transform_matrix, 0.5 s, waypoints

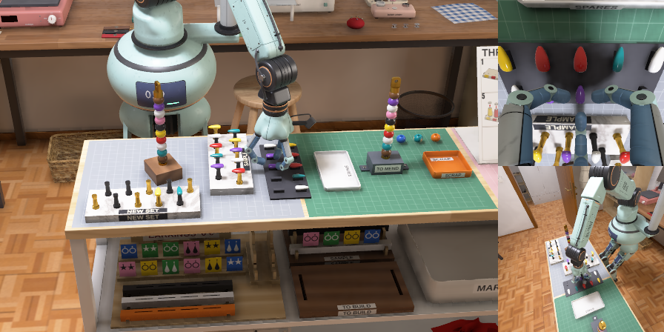R 461 286 25, 0 -1 -100, 87 -49 0, 35, tips 0 -25 133, 22 13 133, -22 13 132. Base. Camera 1926 93 965, -84 8 -54, 8 100 1
matrix: 0.488 0.873 -0.002 0.461 0.873 -0.488 -0.008 0.286 -0.008 0.002 -1.000 0.025; gripper: 0.035; thumb: 0.000 -0.025 0.133; index: 0.022 0.013 0.133; middle: -0.022 0.013 0.132
base: 0.000 0.000 0.000

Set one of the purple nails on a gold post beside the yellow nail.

matrix: 0.488 0.873 -0.010 0.460 0.873 -0.488 -0.007 0.284 -0.011 -0.005 -1.000 0.014; gripper: 0.019; thumb: 0.000 -0.018 0.133; index: 0.014 0.008 0.133; middle: -0.015 0.009 0.132
